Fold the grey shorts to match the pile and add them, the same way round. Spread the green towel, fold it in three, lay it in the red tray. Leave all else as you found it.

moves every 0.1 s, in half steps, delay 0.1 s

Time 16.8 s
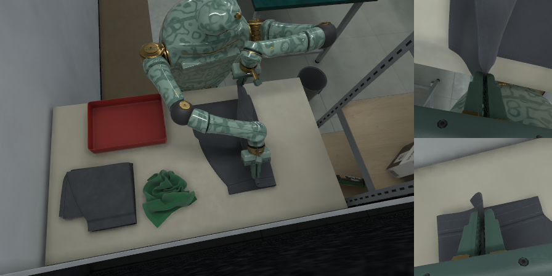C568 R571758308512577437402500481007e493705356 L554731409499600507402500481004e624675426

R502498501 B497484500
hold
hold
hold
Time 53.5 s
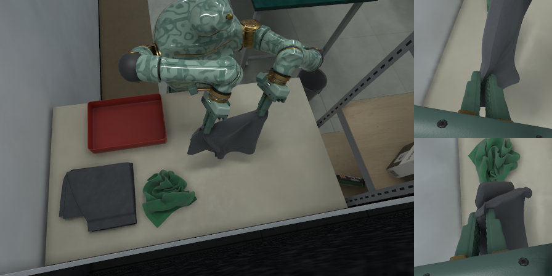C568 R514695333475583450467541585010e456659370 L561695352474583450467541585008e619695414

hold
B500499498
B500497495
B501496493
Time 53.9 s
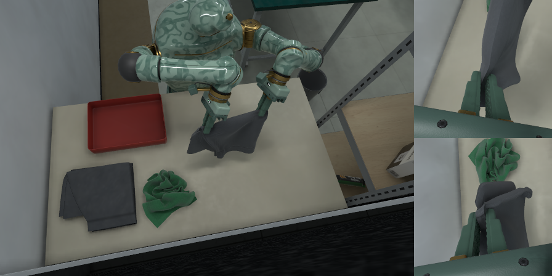C568 R513695333474583450467541585010e456659370 L561695352474583450467541585008e619695414

B501494491
B501493489
B501492487
B502492486
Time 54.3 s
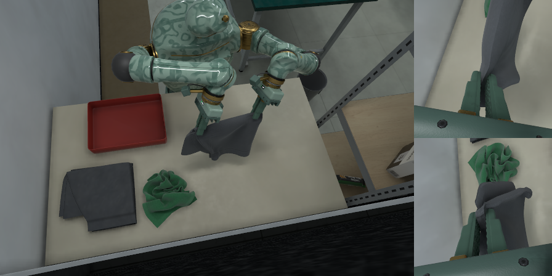C568 R508695331473583451469541586010e451659370 L556695349473583451469541586008e615695410

B502491485
B501490484
B501489483
B501489483
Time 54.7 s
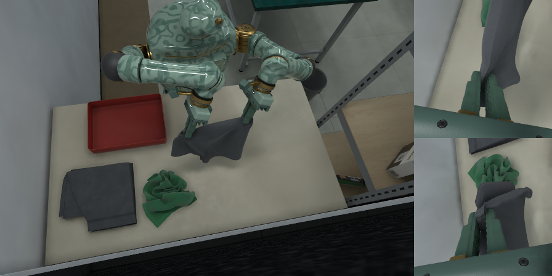C568 R496695329471583453473541587010e443659370 L546695344470583453473540588008e609695403

B502490483
B502490483
B502490484
B501491485
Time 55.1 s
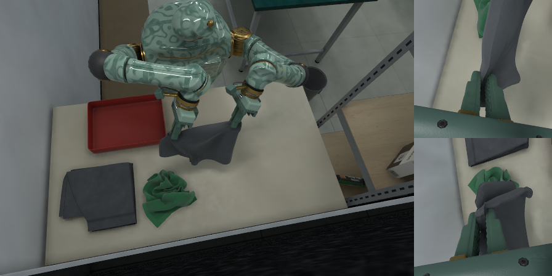C568 R487695327469583454477541589010e434659371 L537695340468583454477541589008e601695395

B501492486
B501493488
B501494490
B501495492
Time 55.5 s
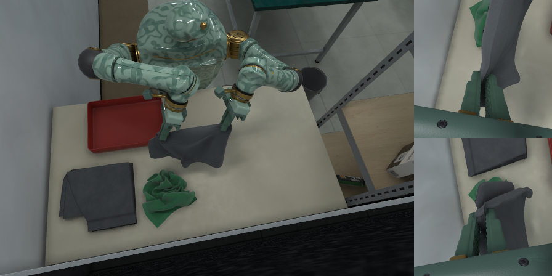C568 R477695326467583455481541589010e427659372 L527695337466583455481541589008e595695389

B500500500
hold
hold
hold
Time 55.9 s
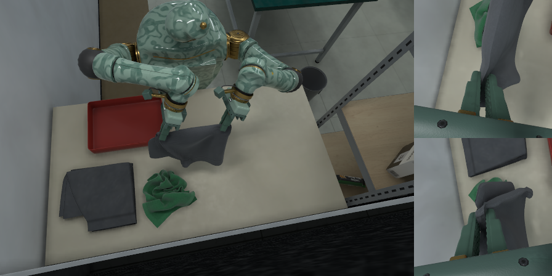C568 R477695326467583455481541589010e426659372 L527695337466583455481541589008e594695389

hold
hold
hold
hold
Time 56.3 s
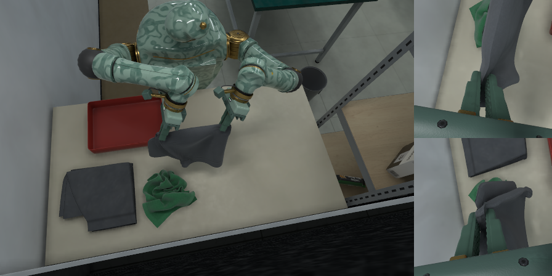C568 R477695326467583455481541589010e426659372 L527695337466583455481541589008e594695389

hold
hold
hold
hold
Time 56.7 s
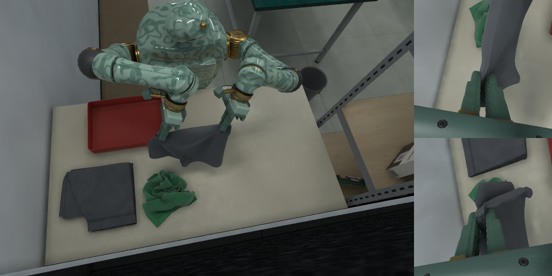C568 R477695326467583455481541589010e426659372 L527695337466583455481541589008e594695389

hold
hold
hold
hold
hold
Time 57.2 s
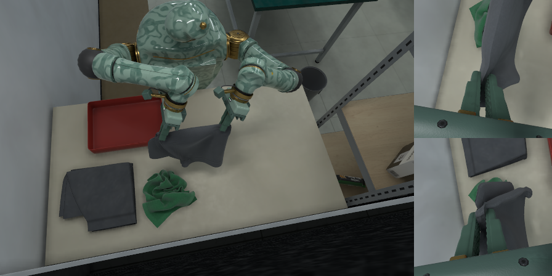C568 R477695326467583455481541589010e426659372 L527695337466583455481541589008e594695389

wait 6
L501500502
R500500500
Re499496496 L500500500e501498504
Re497490497 Le502494506
R499500502e497486497 Le502494508
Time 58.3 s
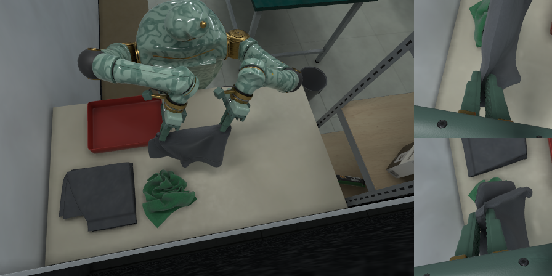C568 R477695326467583455481541589010e426659372 L527695336466583455481540589008e594695389

Re497486495 Le502496508
Re497484497 L500502500e503492510
R501500502e497484497 Le503492512
Re497484497 Le501492512
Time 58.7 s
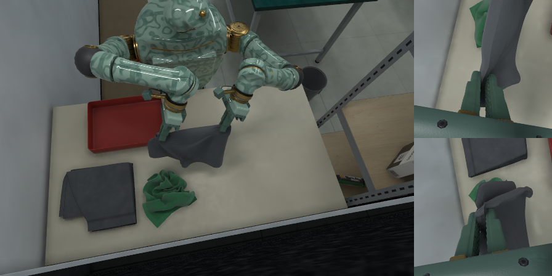C568 R477695326467583455481541589010e426656371 L527695336466583455481541589008e595693391

Re497480497 Le501490512
R499498502e497480497 L501498504e500490515
Re497480497 Le500488515
Re498482499 Le499488513
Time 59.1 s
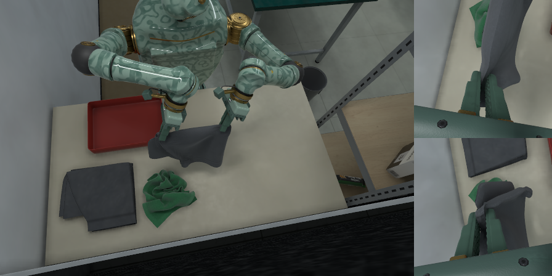C568 R477695326466583455481541589010e425652371 L527695337466583455481541589008e595691394

R501498502e499486498 L499498502e499490511
Re500488500 Le498490509
hold
R499496502e498494501 L501496502e499494504
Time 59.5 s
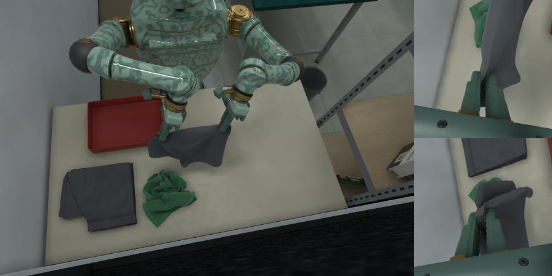C568 R477695326467583455481541589010e425649370 L527695337466583455481541589008e595689396

Re498496501
hold
hold
hold
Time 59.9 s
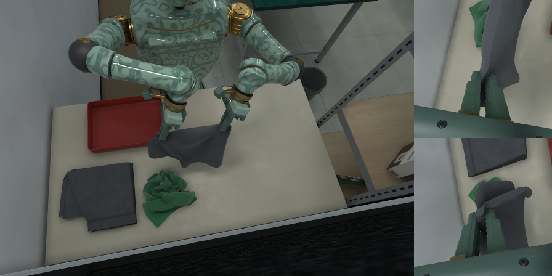C568 R477695326467583455481541589010e425648370 L527695337466583455481540589008e595689397

hold
hold
hold
hold
hold
